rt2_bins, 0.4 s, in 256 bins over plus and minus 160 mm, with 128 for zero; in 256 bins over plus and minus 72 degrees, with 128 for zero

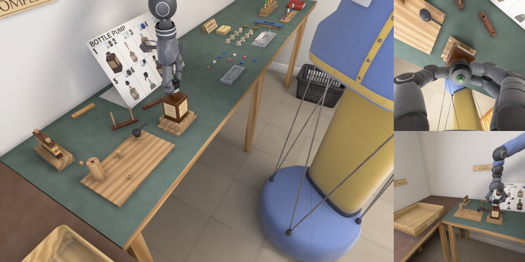R 649 -262 176, -1 -3 -100, -47 -88 4, 37, tips 0 -30 158, 15 29 160, -15 30 160. Base. Camera 829 449 651, -25 -68 -69, -93 38 -3

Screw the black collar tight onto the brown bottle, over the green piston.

0 128 128 125 128 128 128 218 128 128 128 128 128 128 128 128 128 128 128 128
